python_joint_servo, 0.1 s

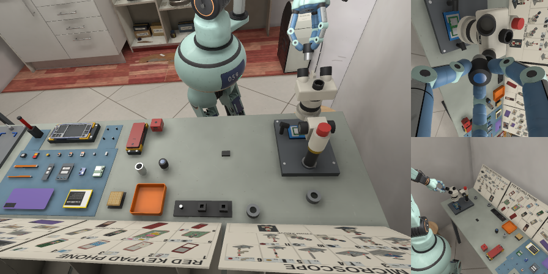R joints -19 -4 133 -57 43 141, 398 -9 1120, 43 -43 -80, 5 -87 49, 25, tips 0 -20 146, 17 10 146, -18 11 146. Torso joints 311. Base. Camera 682 -597 1514, -52 33 -79, 67 74 -13
arm.servo_j([-0.329, -0.071, 2.327, -0.988, 0.743, 2.464])
arm.gripper.move(0.025)
arm.move_thumb(0.000, -0.020, 0.146)
arm.move_index(0.017, 0.010, 0.146)
arm.move_middle(-0.018, 0.011, 0.146)
torso.move(0.311)
base.move(0.000, 0.000, 0.000)

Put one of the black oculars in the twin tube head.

arm.servo_j([-0.408, -0.003, 2.290, -1.132, 0.809, 2.410])
arm.gripper.move(0.010)
arm.move_thumb(0.000, -0.009, 0.141)
arm.move_index(0.004, 0.002, 0.140)
arm.move_middle(-0.005, 0.003, 0.140)
